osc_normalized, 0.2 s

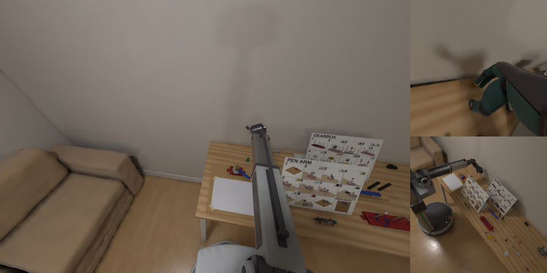R 828 -110 114, 0 1 -100, 67 -74 0, 38, tips 15 21 122, 24 74 123, 7 74 122, -8 31 78, -18 32 70. Base. Camera 36 184 872, 72 12 -68, 16 -99 0

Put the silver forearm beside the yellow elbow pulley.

[0.095, -0.282, -0.117, -0.001, 0.002, -0.036, 0.19, 0.000, 0.000, 0.000, 0.000, 0.000, 0.000, 0.000, 0.000, 0.000, 0.000, 0.000, 0.000, 0.000, 0.000, 0.000, 0.000, 0.000, 0.000]
